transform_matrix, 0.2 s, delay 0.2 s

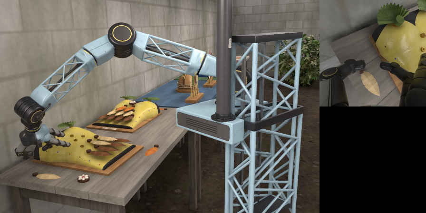R 551 706 891, 56 -16 -81, -5 -99 16, 36, tips 0 -31 158, 30 125 157, 0 28 160, -30 125 157. Base. Camera -791 1042 1399, 77 -58 -25, -61 -79 -4
matrix: 0.829 -0.053 0.557 0.551 0.045 -0.986 -0.161 0.706 0.558 0.158 -0.815 0.891; gripper: 0.036; thumb: 0.000 -0.031 0.158; index: 0.030 0.125 0.157; middle: 0.000 0.028 0.160; ring: -0.030 0.125 0.157
base: 0.000 0.000 0.000

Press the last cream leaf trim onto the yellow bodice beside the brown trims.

matrix: 0.822 -0.199 0.534 0.519 -0.075 -0.967 -0.244 0.727 0.565 0.160 -0.810 0.872; index: 0.030 0.125 0.156; middle: 0.000 0.029 0.160
